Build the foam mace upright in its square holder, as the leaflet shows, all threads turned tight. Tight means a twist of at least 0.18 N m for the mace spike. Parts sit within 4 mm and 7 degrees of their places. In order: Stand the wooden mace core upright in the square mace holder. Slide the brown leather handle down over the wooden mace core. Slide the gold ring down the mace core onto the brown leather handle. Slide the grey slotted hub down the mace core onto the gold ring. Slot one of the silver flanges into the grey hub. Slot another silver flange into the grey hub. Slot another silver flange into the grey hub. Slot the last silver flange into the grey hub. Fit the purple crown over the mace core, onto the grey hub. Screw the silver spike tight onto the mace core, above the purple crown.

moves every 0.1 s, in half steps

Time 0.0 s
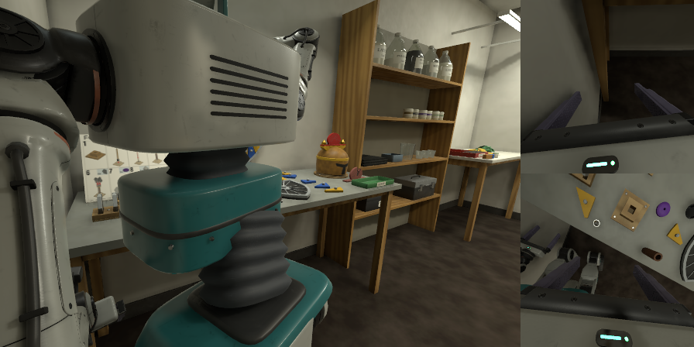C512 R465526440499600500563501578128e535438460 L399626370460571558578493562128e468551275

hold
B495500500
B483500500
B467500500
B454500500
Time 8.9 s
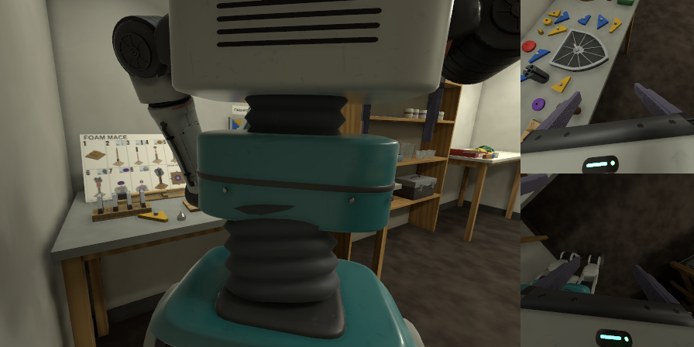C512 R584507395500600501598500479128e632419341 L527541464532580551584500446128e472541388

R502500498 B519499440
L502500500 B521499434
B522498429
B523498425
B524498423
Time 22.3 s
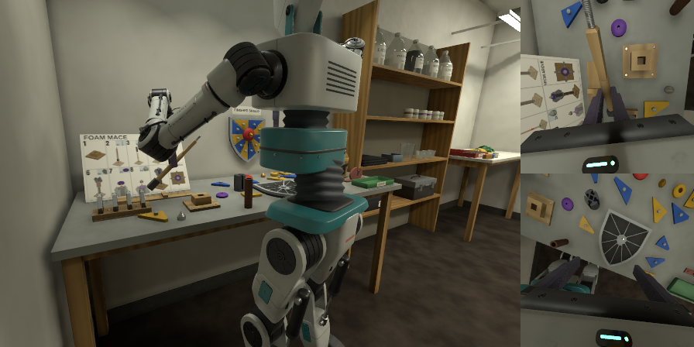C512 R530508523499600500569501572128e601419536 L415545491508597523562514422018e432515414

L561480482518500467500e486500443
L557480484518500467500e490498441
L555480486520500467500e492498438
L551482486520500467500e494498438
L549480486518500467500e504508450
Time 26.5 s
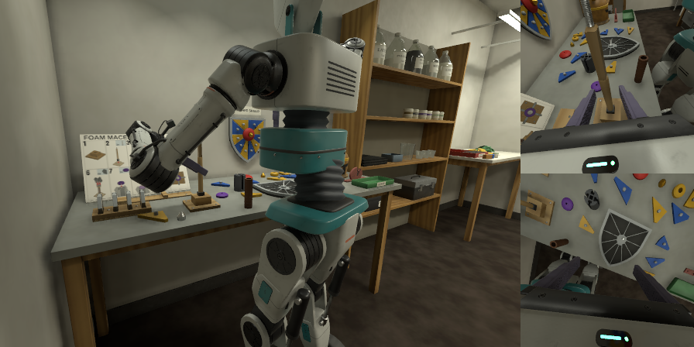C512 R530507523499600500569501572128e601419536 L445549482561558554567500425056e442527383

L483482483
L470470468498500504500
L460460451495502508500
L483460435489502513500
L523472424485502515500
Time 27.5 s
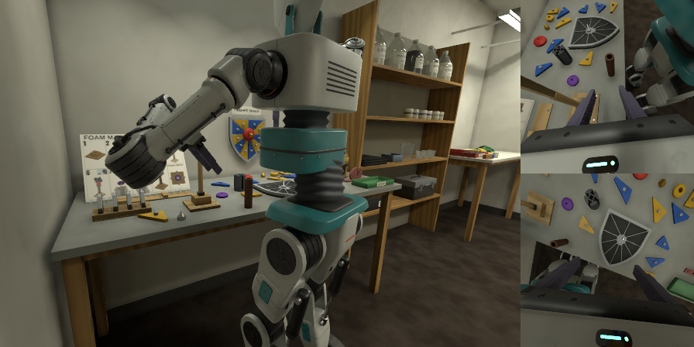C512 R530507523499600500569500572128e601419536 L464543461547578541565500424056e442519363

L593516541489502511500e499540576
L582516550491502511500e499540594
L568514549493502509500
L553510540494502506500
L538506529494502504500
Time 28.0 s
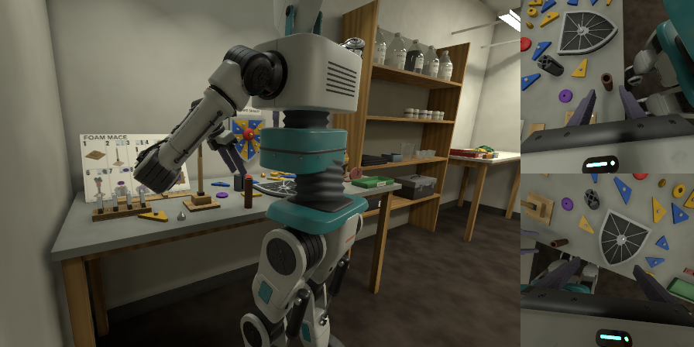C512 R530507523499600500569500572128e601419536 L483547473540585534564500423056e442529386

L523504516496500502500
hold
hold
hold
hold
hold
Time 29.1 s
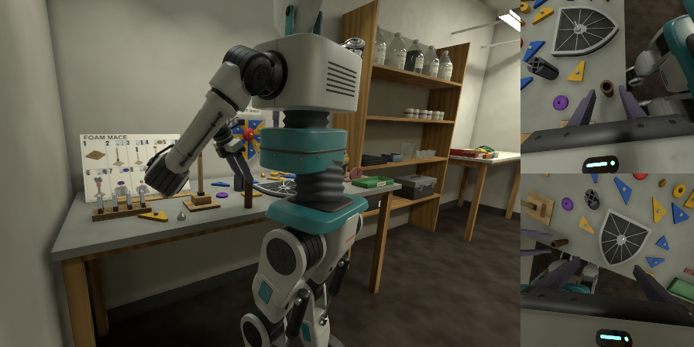C512 R530507523499600500569501572128e601419536 L489556477540586533564500423056e446533391

L517536515
L515530511
L511522507
L504512504
hold
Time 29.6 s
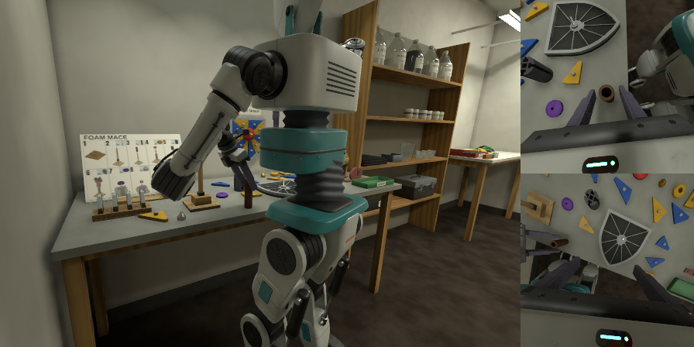C512 R530507523499600500569500572128e601419536 L492563480540586533564500423056e450535391

hold
L500500500500500500469
hold
hold
hold
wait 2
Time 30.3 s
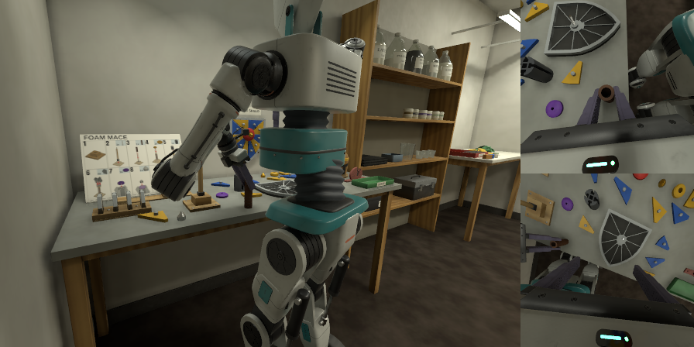C512 R530507523499600500569500572128e601419536 L492563480540586533564500423031e450535391

L500496500500500500492
L500480500500498500500
L498460500500494500500e499500516
L496436502500488500500
L494418502500480500500
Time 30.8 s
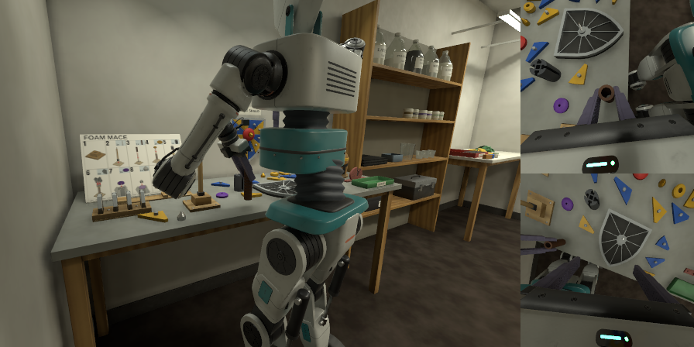C512 R530507523499600500569500572128e601419536 L492552481537586536569500428031e449534394

L486406503500476500500e459466543
L480402503500474500500e429438545
L474402504500474500500e419420544
L470402502500474498500e420406536
L464404503500474498500e425394523
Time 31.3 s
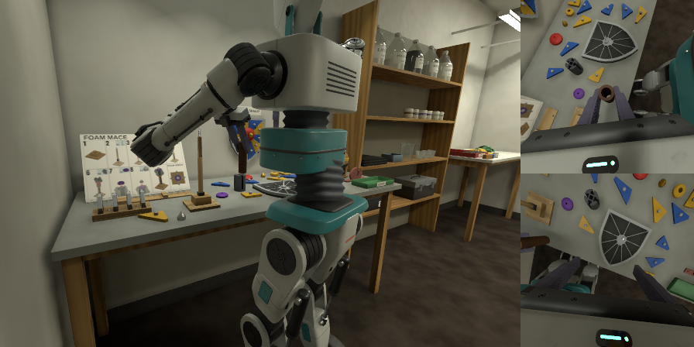C512 R530508523499600500569500572128e601419536 L485525481527586544585501448031e431517406

L458406503500474498500e437390515
L456406505500474498500e448394508
L454408505500474500500e462402507
L452408503500474500500e472404500
L448410502500474500500e477410492
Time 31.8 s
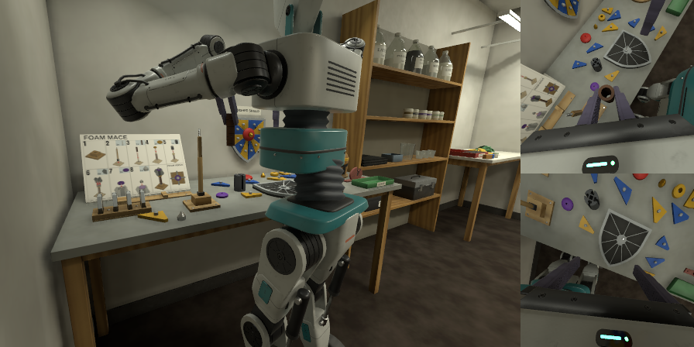C512 R530507523499600500569501572128e601419536 L472499482515586549596500471031e418488408

L438418502500474500500e482416477
L428426505500472500500e488428473
L418438504500472500500e492448467
Re500500500 L414452504500474500500e495456458
L420468502500478502500e497470464
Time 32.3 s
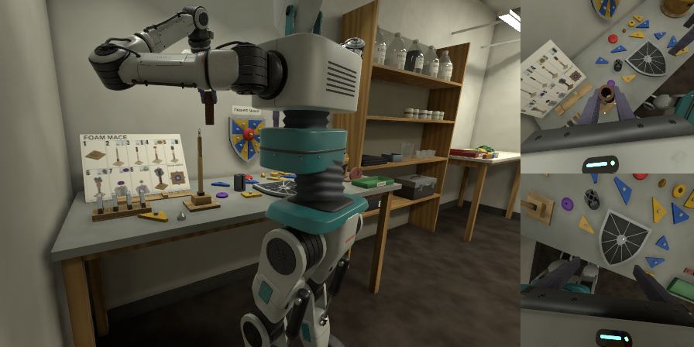C512 R529507523499600500569500572128e601419536 L451481483503586551600499496031e415470400

L432484501502482502500e500488474
L456504503502488502500
L482520501
L496516500
L500506500
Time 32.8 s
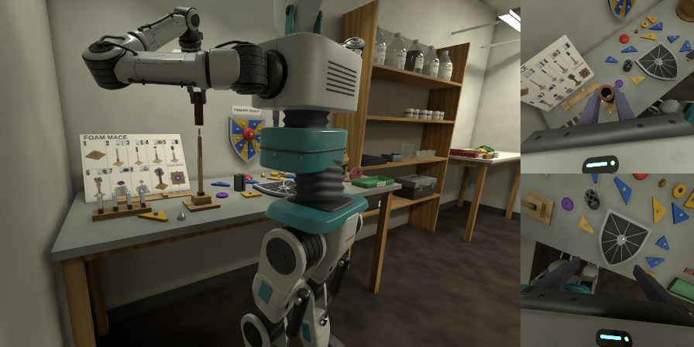C512 R530507523499600500569501572128e601419536 L443483483498585552600500503031e415470395

hold
hold
L500514500
L500528500
L500536500
L500536500
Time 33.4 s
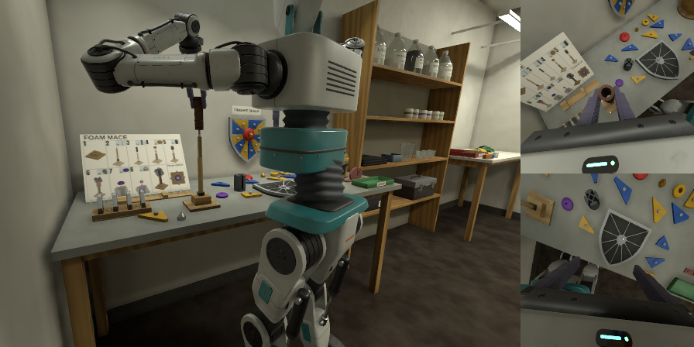C512 R530507523499600500569501572128e601419536 L443488483498585552600500503031e415473393

L502530498
L500520500
L500514500
L500510500
L500510500
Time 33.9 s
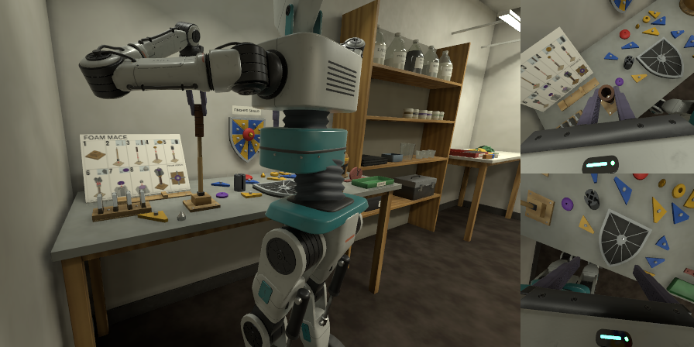C512 R530507523499600500569501572128e601419536 L443494483498585552600500503031e415476391

L500510500
L500506500
hold
hold
L500518500
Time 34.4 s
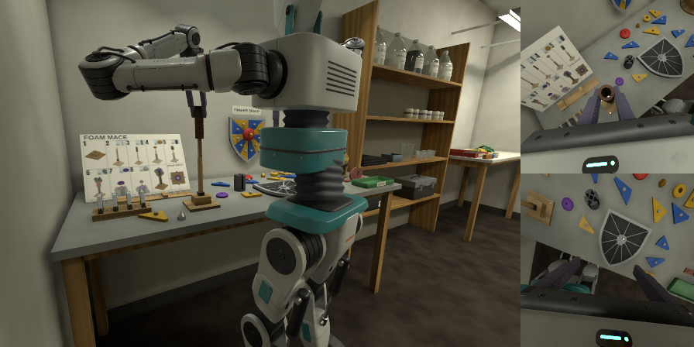C512 R530507523499600500569501572128e601419536 L443495483498585552600500503031e416477390

L500540500
L500558500
L500568500
L500576500
L500580498
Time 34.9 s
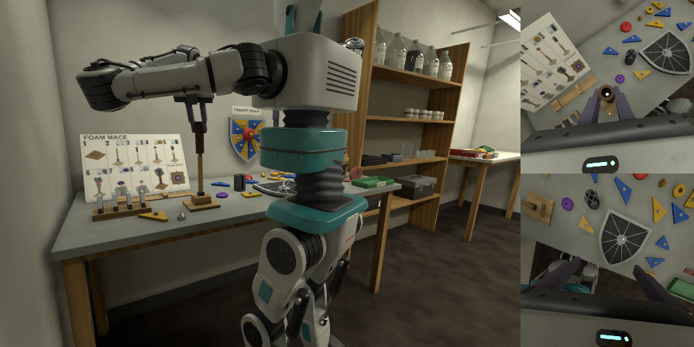C512 R530507523499600500569501572128e601419536 L443512483498586552600500503031e417484385

L500580498
L500580500
L500580500
L500578500
L500572500e509518483
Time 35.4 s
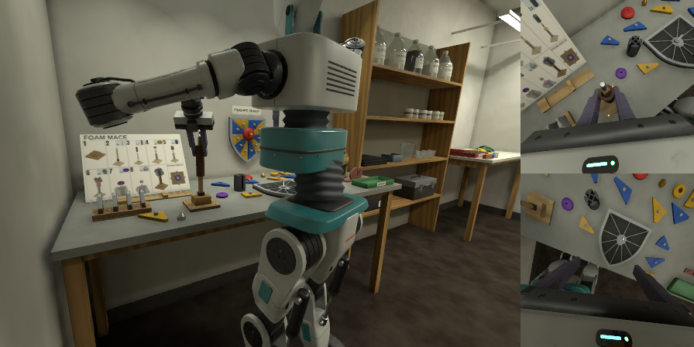C512 R530507523499600500569501572128e601419536 L443534483498586552600500503031e421493379

L500566500
L500552500
L500540498
L500528500
L500520500
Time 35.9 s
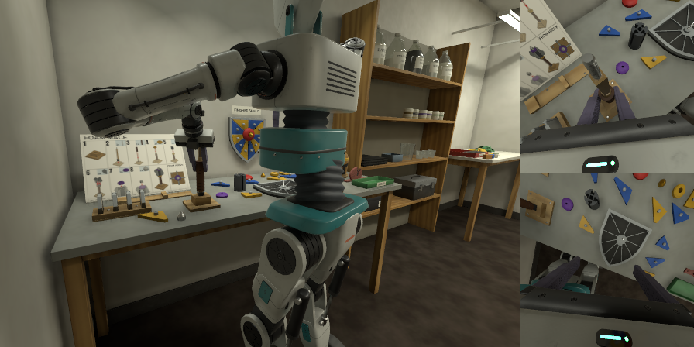C512 R530507523499600500569501572128e601419536 L443548483498585552600500503031e423497376

hold
hold
L500502500498498500525
hold
L500504498500500500500
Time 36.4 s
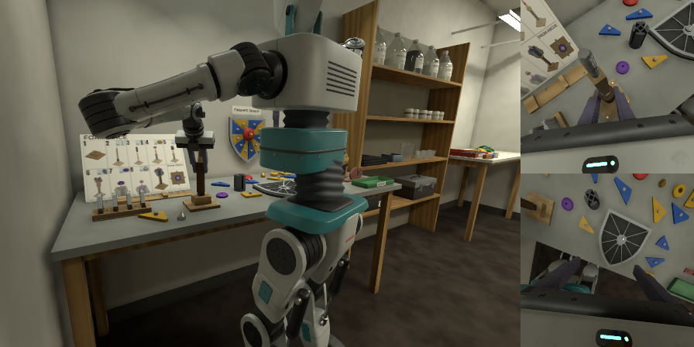C512 R530507523499600500569501572128e601419536 L443549483498586552600500503031e423498377

hold
hold
hold
L500496498
L501488486
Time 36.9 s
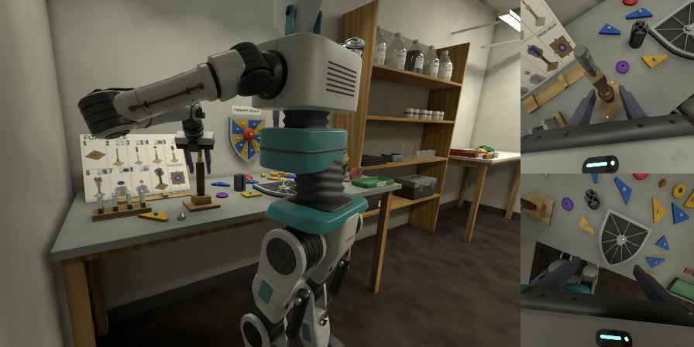C512 R530507523499600500569501572128e601419536 L443549483498586552600500503056e423498376

L500478470
L500468450498496500500
L497462436496490498500
L477462429494484498500
L451470433492482499500
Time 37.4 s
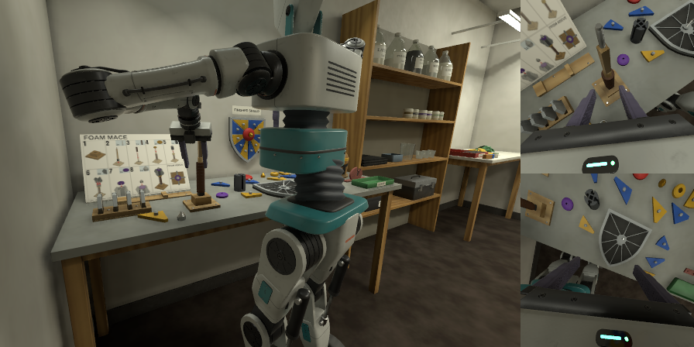C512 R530507523499600500569501572128e601419536 L441540468494587549599500511056e425488363

L425492459492482497500
L407512489492484497500
L400524505492486499500
L399526511494486500500
L400526509494486500500
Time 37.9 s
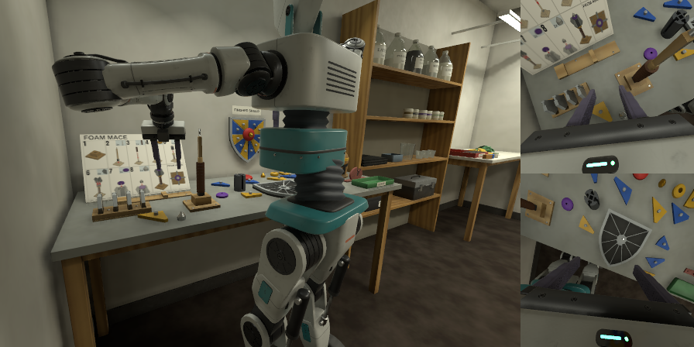C512 R530507523499600500569501572128e601419536 L416543464490590542597499525056e425486361

L404526509494486500500
L416524508496488500500
L430520507496490500500
L448514506496492500500
L466510502498494502500
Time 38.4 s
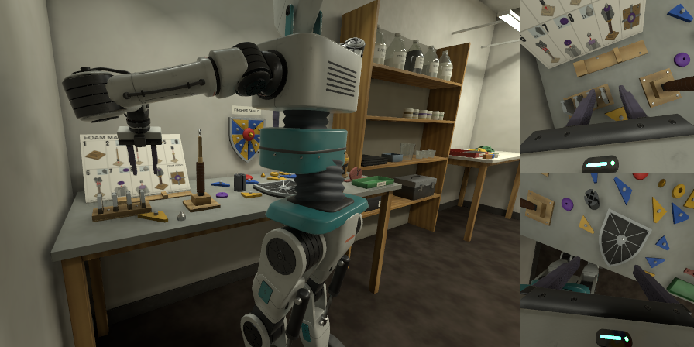C512 R530507523499600500569500572128e601419536 L395549466487592537594499535056e423490369

L482504501
hold
hold
hold
hold
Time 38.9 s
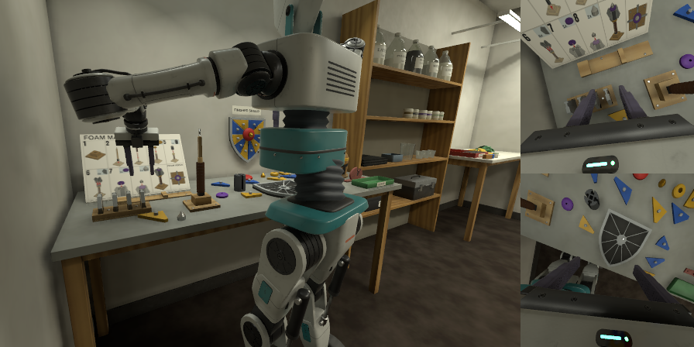C512 R530507523499600500569500572128e601419536 L393549466486592536593500536056e423490369

R496500498498502502500
R490500497494506506500
R484498497489512511500e516512503
R478496498485516515500e522516502
R470492496481520519500e526522504
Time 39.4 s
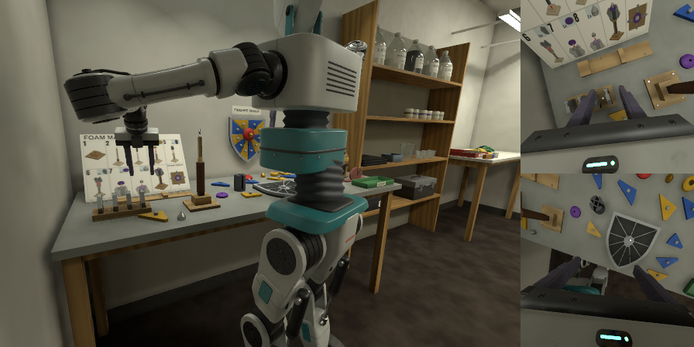C512 R525507522489599491575514564128e604422537 L393549466485592536593500536056e423490369

R460488499478524524500e530528506
R454484503474528528500e535534508 L500500500e498492500
R446478508470532532500e539542509
R441470514464538535500e541548509
R438462526461542537500e543556509
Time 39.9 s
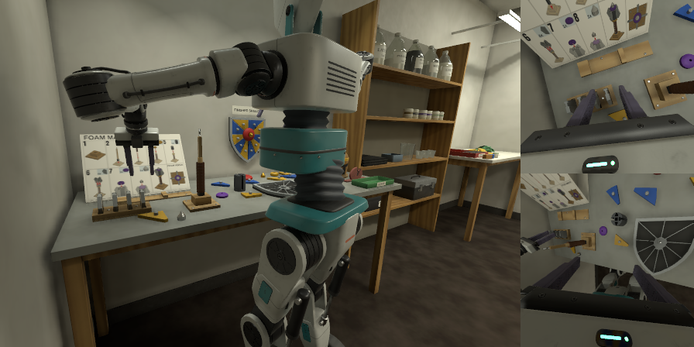C512 R511500525456585472581552529128e614432539 L393549466485592536593500536056e422489369

R435458541459544541500e543564509
R436452555455548543500e541572507
R439450571451552544500e537580507
R446454588449554544500e529590508
R453462604445554542500e527592506
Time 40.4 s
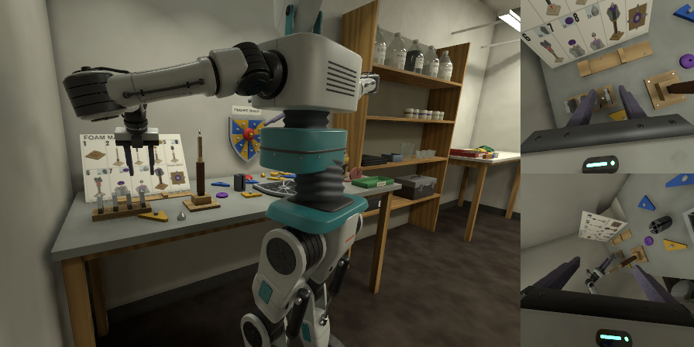C512 R495488544414543473551578463128e624453542 L393549466485592536593500536056e422489369

R462476617441556540500e513600507
R469498627436558537500e506606506
R475524628432558535500e492608505
R480546638428560533500e482604503
R489566655420566530500
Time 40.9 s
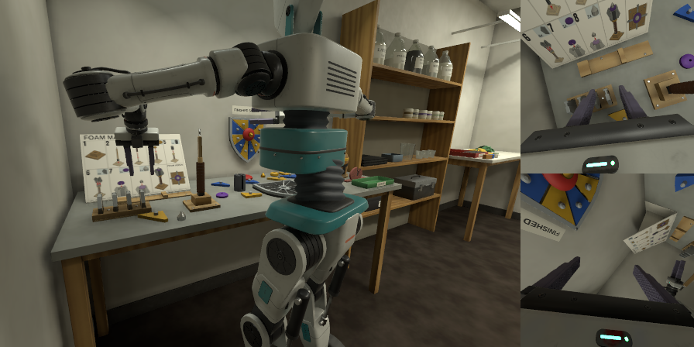C512 R487493580401505513490539409128e624482543 L393549466485592536593500536056e422489369

R506600664412572524500
R521644649407574517500e461598491
R528692610402570507500e453596485
R524736556400562497500e447592482
R521744507397558493500e440584480
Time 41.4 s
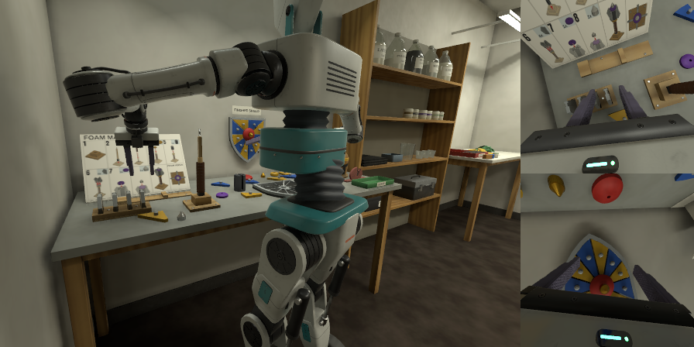C512 R492543609425534557434457438128e612509540 L393549466485592536593500536056e422489369

R526686502400564503500e441570482
R539584539417572522500e447546490
R549510575436578535500e458526497
R558486580445578540500e464518499
R559488568449576542500e466518498
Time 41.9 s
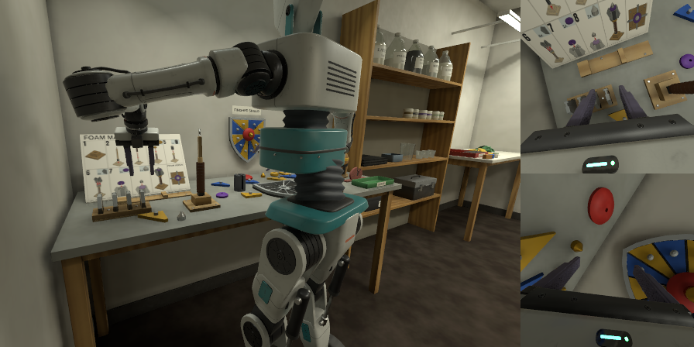C512 R504559623452561563443424530128e599521537 L393549466485592536593500536056e422489369

R560494554453576541500e466516498
R557500542455574539500e468514498
R554506530455570539500e468512498
R549512517457566537500e470512498
R543516507460564535500e472510498
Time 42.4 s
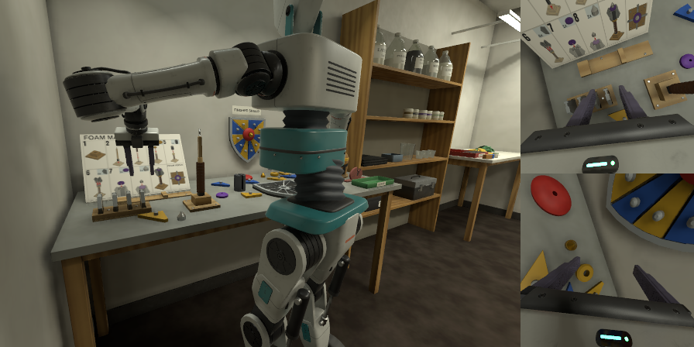C512 R519560631469574559510440580128e590525537 L393549466485592536593500536056e422489369

R536518499462560533500
R532520494462554529500
R525520488466550526500
R521520484469546522500
R517518485471540520500
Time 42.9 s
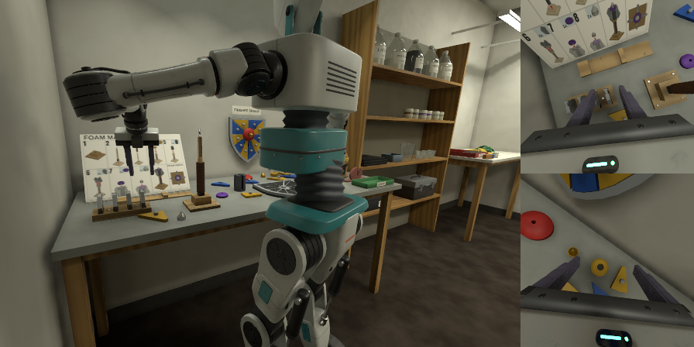C512 R526566628474585546561477576128e584527536 L393549466485592536593500536056e422489369

R513514485473534518500
R509512485479530514500
R507512485483524509500
R505510488484518507500
R503506492490512507500
